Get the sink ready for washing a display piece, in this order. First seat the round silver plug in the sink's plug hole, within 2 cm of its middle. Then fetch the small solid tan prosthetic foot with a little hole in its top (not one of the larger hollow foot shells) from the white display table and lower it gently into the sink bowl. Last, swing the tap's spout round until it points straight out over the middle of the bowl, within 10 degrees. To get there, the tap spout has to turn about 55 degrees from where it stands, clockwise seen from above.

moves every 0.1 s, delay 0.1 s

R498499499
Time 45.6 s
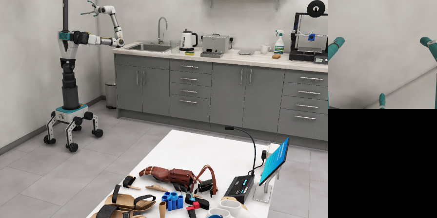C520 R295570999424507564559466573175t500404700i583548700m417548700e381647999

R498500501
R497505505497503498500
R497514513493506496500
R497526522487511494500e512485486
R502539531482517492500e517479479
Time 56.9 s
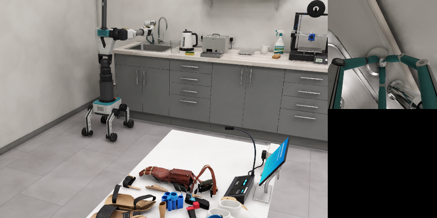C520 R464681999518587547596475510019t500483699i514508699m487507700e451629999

R500500499t500515495i483490493m517491493
hold
Rt500512496i484489494m516490493
Rt500507498i490492496m511493496
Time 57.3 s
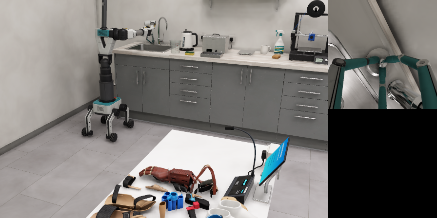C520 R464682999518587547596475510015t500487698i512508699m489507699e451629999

hold
hold
R498493498
R497487495
R495478488
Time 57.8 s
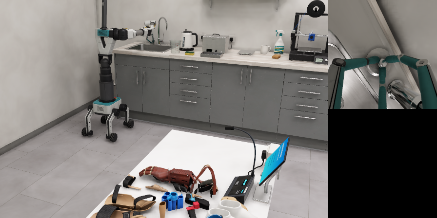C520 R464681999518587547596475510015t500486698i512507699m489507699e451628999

R493473479
R491474464
R489480452
R489489441
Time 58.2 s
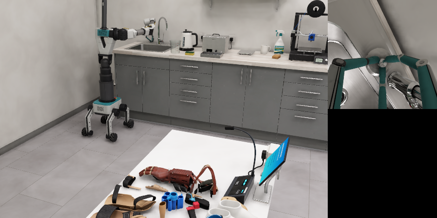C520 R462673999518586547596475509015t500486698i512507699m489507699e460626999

R490498436t500509497i487492495m512492495
R493511436t500511497i485491494m514491494
R497522439t500512496i484490493m515490493
R502535445
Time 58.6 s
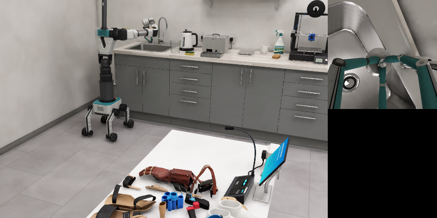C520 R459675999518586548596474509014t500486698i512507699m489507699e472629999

R506543452
R509548457t500510497i487492495m513491495
R511551460t500507498i490494496m510493496
R511553462
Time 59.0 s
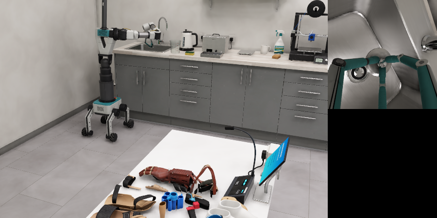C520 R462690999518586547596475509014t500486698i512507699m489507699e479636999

R510554465
R508553472
R506551479
R504546486
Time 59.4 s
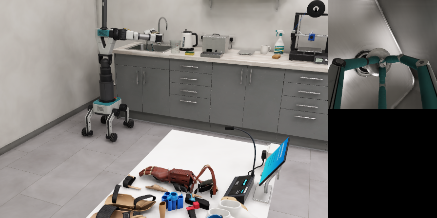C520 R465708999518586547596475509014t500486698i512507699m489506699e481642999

R501540492
R500531496
R499524498
R499518499
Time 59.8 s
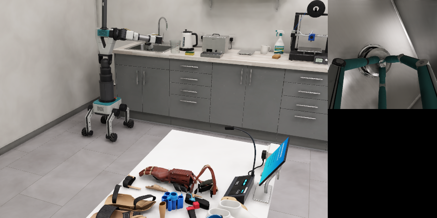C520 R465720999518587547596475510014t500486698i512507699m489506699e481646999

R499514499
R499511499
R498509499
R499508500e500500500
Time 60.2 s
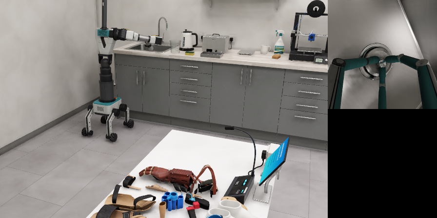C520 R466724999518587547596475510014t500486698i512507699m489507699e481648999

R499507500
R499508500t500509497i488492495m511491495
R499509500t500510497i486490494m513489495
Rt500511497i484489493m515488494
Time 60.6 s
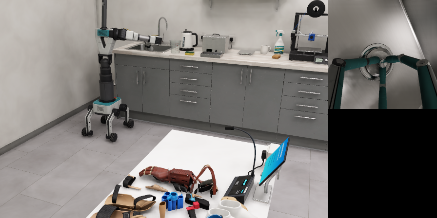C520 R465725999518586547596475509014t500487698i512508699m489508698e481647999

R499508499
Rm514487494
Rt500510498
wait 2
R500504499t500505499i491494497m507493498
R500500499t500499500i500499500m500499500
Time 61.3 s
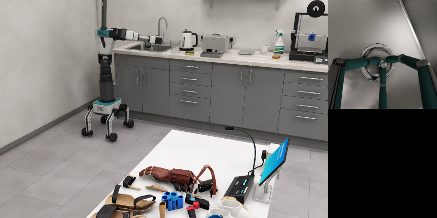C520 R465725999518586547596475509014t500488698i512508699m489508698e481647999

R500499499i501500500m499500500
R499498499t500498500i501501500m498501500
R499494498t500497500i502501499m497502500
R498489497t500496500m497502500
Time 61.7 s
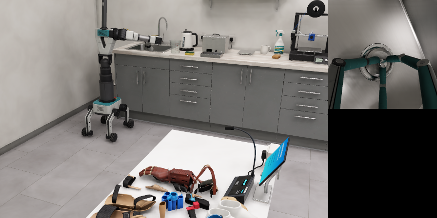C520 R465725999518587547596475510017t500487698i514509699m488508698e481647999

R498480495t500489501i508504500m490505501
R496470494t500481501i512506501m486507501
R495459491501501500500t500480502i516508501m484508501
R494449489501502501500t500483501i516509500m484508500
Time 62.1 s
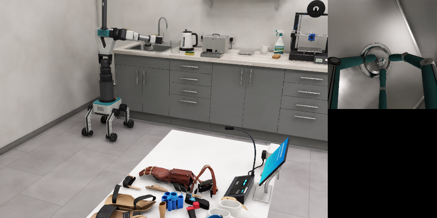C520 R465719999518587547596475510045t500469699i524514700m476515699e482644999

R491443485502504502500t500485500i516509500m485508500
R487439482503507504500t500487500i514508500m486508500
R484438479505510506500
R480439477506513508500
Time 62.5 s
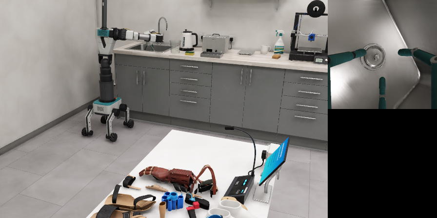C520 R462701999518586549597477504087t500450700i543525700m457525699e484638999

R479442476508515509500
R477446475508517510500
R477449475509518511500
R476451475509518511500e503485485
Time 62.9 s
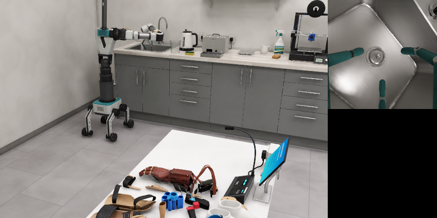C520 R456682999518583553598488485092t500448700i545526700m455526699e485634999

R476451475509518511500
R475451475509518511500
R475452475509518511500
R475453475509518511500
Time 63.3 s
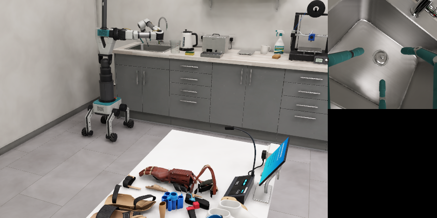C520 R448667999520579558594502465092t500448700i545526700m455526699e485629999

R476453475509518511500
R475453475509518511500
R476454476509517511500
R477456477508516510500
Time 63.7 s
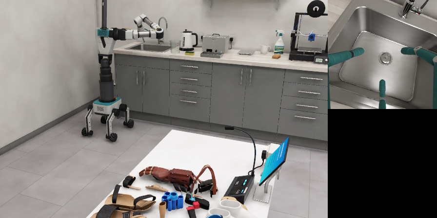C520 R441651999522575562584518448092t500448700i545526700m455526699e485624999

R480461480508515509500e498482506
R482466482507513507500
R485472486505511506500
R487477489504508505500
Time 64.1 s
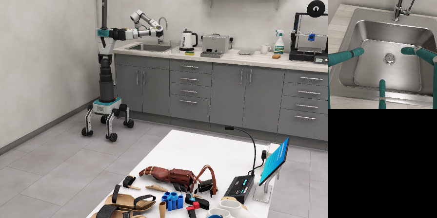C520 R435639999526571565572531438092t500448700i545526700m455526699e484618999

R491485493
R495492496
hold
R498498499500501500500
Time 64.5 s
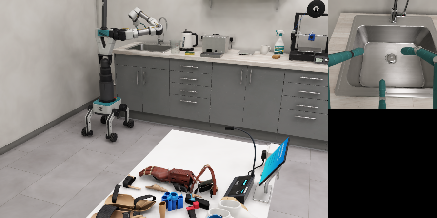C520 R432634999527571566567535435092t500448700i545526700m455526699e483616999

hold
hold
R499499499
R499499499 B499499500
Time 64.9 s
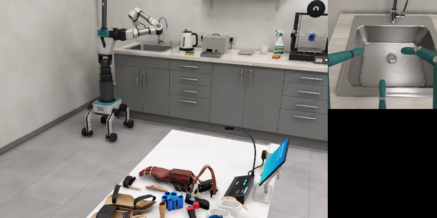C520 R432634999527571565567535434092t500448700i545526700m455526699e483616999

B497497498
B495493496
B492488493
B488484491
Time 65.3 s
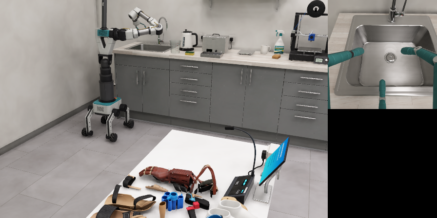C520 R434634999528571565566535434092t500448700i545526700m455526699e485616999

B485481489
B482478488
B480474486
B477471483
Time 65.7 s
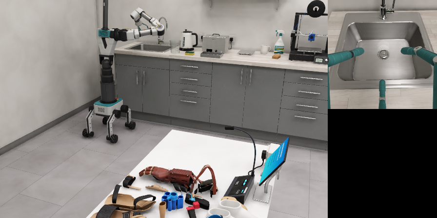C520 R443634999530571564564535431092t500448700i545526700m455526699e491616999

B474468481
B472465479
B470462478
B467459476
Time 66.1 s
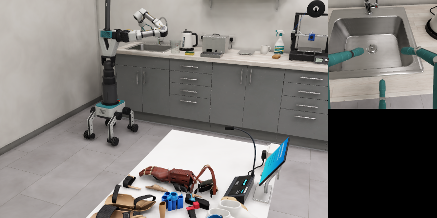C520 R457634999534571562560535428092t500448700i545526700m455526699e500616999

B465456475
B463453473
B461451472
B459450471
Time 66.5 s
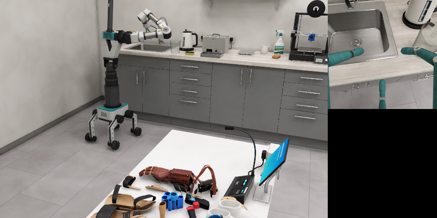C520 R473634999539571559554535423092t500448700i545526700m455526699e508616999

B458448470
B456447468
B455445468
B454444467
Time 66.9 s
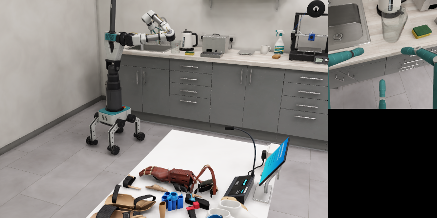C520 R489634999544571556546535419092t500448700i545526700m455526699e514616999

B454443467
B453443466
B453442466
B453442466
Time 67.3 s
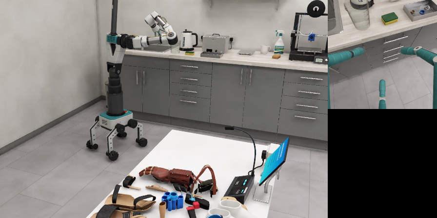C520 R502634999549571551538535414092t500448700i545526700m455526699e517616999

B453442466
B453442466
B453443467
B454444467
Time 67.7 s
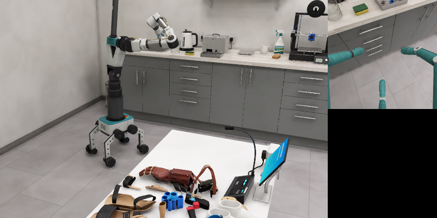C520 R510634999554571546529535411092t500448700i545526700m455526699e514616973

B455445468
B457446469
B458448469
B459449470
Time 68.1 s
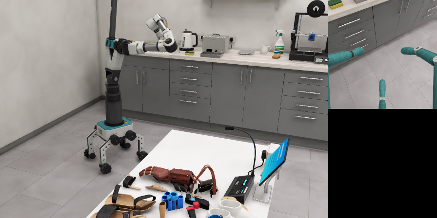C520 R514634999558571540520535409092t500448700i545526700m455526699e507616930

B460451472
B463454473
B465456474
B467458476
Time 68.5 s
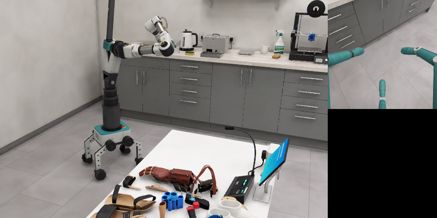C520 R513634998562571535512535407092t500448700i545526700m455526699e498616894

B469461478
B471464479
B474467480
B476471483
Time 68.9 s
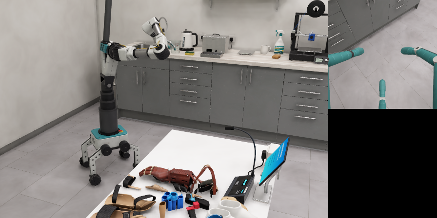C520 R511634968564571531506535407092t500448700i545526700m455526699e489616866

B479474485
B482477487
B485481489
B488485491
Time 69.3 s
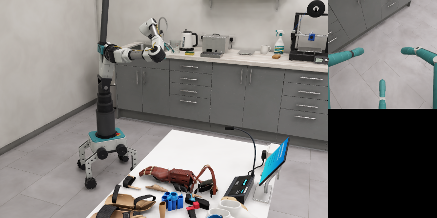C520 R508634948565571528502535406092t500448700i545526700m455526699e483616849

B491488493
B494492495
B497496497
B499498499
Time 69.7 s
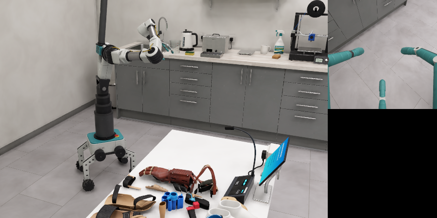C520 R507634940566571527500535406092t500448700i545526700m455526699e480615843

B501496499
B501491496
B502486494
B502482492
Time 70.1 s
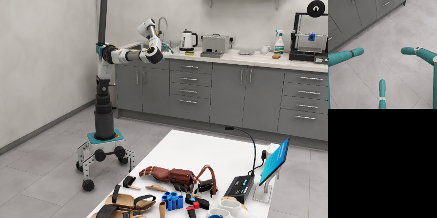C520 R507634938566571526499535406092t500448700i545526700m455526699e480616838

B503477490
B503473488
B504470486
B504466484
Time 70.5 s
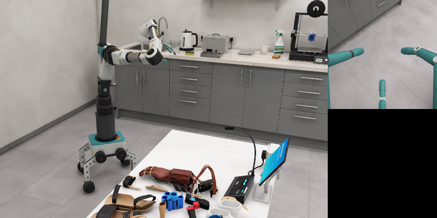C520 R513634923567571524496535406092t500448700i545526700m455526699e481616823

B505462482
B505458481
B506454479
B506451478
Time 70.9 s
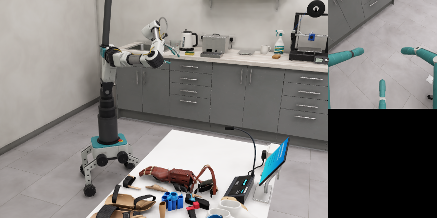C520 R520634900568571520491535407092t500448700i545526700m455526699e483616800

B506448476
B506445474
B506441473
B507439472
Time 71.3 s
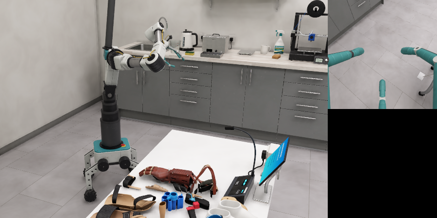C520 R527634868569571515484535408092t500448700i545526700m455526699e483616771

B507437471
B507435470
B507433470
B508431469
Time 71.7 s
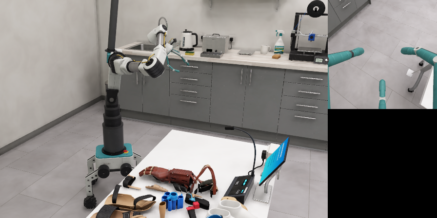C520 R533634829570571509476535410092t500448700i545526700m455526699e481616736

B508430468
B507429467
B507429467
B508428467
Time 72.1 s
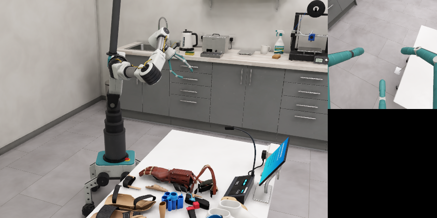C520 R536634786571571502467535412092t500448700i545526700m455526699e475616698

B508428467
B507428467
B507428467
B508429467
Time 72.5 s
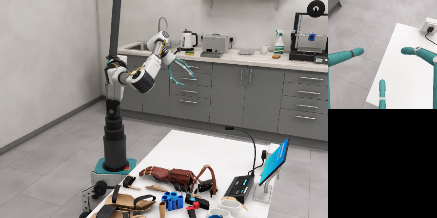C520 R534634741571571495458535416092t500448700i545526700m455526699e464616661

B508430468
B507432469
B507434470
B507435470
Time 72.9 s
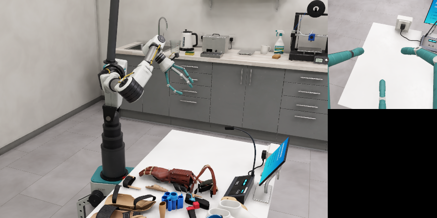C520 R528634699570571488450535421092t500448700i545526700m455526699e452616626

B507437471
B507439472
B507442473
B506445475
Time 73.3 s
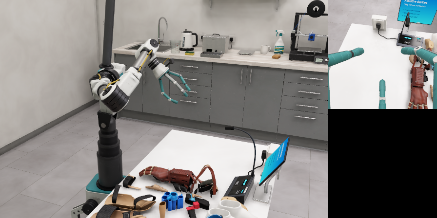C520 R519634662568571482444535425092t500448700i545526700m455526699e437616596

B506448476
B505451478
B505455479
B505459481
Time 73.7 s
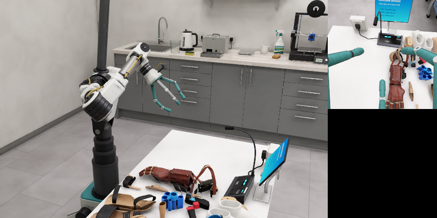C520 R510634632567571477439535429092t500448700i545526700m455526699e424616574

B505462482
B504466484
B504470486
B503474488
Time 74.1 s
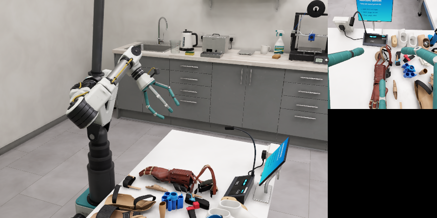C520 R501634611566571473435535433092t500448700i545526700m455526699e414616558

B503478490
B502483493
B502488495
B501492496
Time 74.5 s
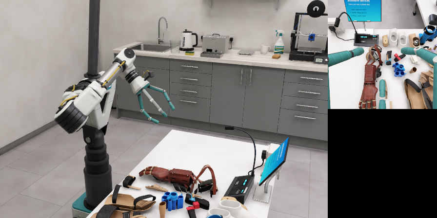C520 R496634599565571472433535434092t500448700i545526700m455526699e408615550

hold
hold
hold
hold
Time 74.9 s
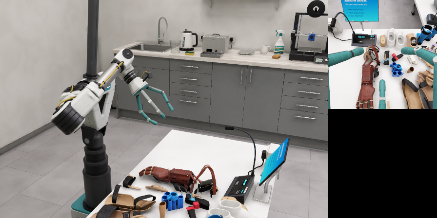C520 R496634598565571471433535435092t500448700i545526700m455526699e408615549

hold
hold
R506504497500498501500
R514509493499495503500
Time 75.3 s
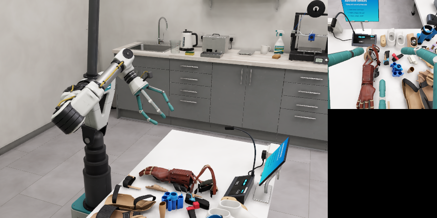C520 R496634598565571471433535435092t500448700i545526700m455526699e407616549

R525516487499492504500
R533521483498490506500
R541527478498488507500
R548531475498486508500
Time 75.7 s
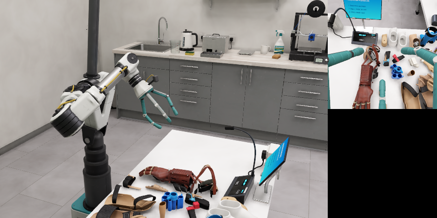C520 R504640593563574476437531429092t500448700i545526700m455526699e406621548

R552534473498484508500
R553535472498483509500
R553536472498483509500
R554536473497484509500
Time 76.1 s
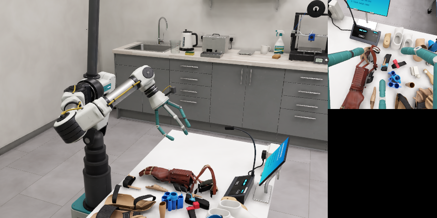C520 R520651585558580486448523418092t500448700i545526700m455526699e411627549

R554536473497484508500e528512508
R553536473497484508500
R552537473498484508500
R552539474498484508500
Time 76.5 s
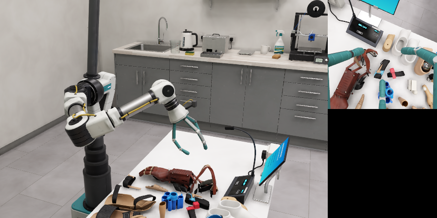C520 R537664576551586494461517409092t500448700i545526700m455526699e422630552

R550543477498485507500
R547545479497487506500
R540547483497490505500
R532546487498492504500
